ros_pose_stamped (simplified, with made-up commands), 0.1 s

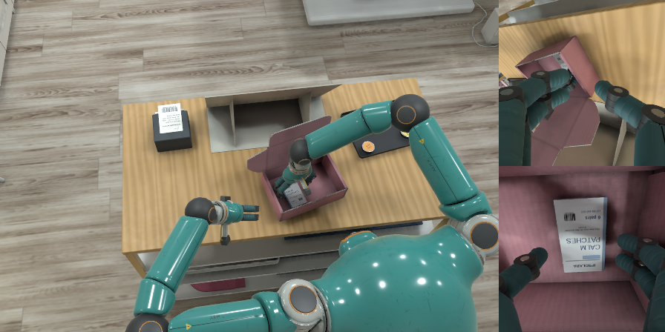R 447 33 865, 1 0 -100, -1 100 0, 72, tips 0 -45 145, 12 44 146, -12 44 147. L 374 230 1002, 15 -55 -82, 53 75 -40, 26, tips 0 22 145, 12 -21 147, -12 -21 147. Base. Camera -84 418 2203, 43 -19 -88, -38 -93 1
right_pose: {position: {x: 0.4468, y: 0.0327, z: 0.8648}, orientation: {x: -0.005, y: 1.000, z: -0.002, w: 0.004}}
right_gripper: {position: 0.0716}
right_thumb: {thumb_x: 0.0000, thumb_y: -0.0448, thumb_z: 0.1453}
right_index: {index_x: 0.0115, index_y: 0.0438, index_z: 0.1465}
right_middle: {middle_x: -0.0115, middle_y: 0.0440, middle_z: 0.1468}
left_pose: {position: {x: 0.3737, y: 0.2300, z: 1.0019}, orientation: {x: 0.244, y: 0.923, z: -0.257, w: 0.148}}
left_gripper: {position: 0.0259}
left_thumb: {thumb_x: 0.0000, thumb_y: 0.0221, thumb_z: 0.1453}
left_index: {index_x: 0.0115, index_y: -0.0207, index_z: 0.1469}
left_middle: {middle_x: -0.0115, middle_y: -0.0210, middle_z: 0.1470}
base: {forward: 0.0000, left: 0.0000, turn_left: 0.000}

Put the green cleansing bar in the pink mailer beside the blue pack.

right_pose: {position: {x: 0.4469, y: 0.0304, z: 0.8997}, orientation: {x: -0.005, y: 1.000, z: -0.002, w: 0.003}}
right_gripper: {position: 0.0720}
right_thumb: {thumb_x: 0.0000, thumb_y: -0.0450, thumb_z: 0.1453}
right_index: {index_x: 0.0115, index_y: 0.0440, index_z: 0.1464}
right_middle: {middle_x: -0.0115, middle_y: 0.0445, middle_z: 0.1467}
left_pose: {position: {x: 0.3735, y: 0.2300, z: 1.0022}, orientation: {x: 0.244, y: 0.923, z: -0.257, w: 0.148}}
left_thumb: {thumb_x: 0.0000, thumb_y: 0.0222, thumb_z: 0.1452}
left_index: {index_x: 0.0115, index_y: -0.0206, index_z: 0.1469}
left_middle: {middle_x: -0.0115, middle_y: -0.0212, middle_z: 0.1470}
base: {forward: 0.0000, left: -0.0001, turn_left: 0.000}
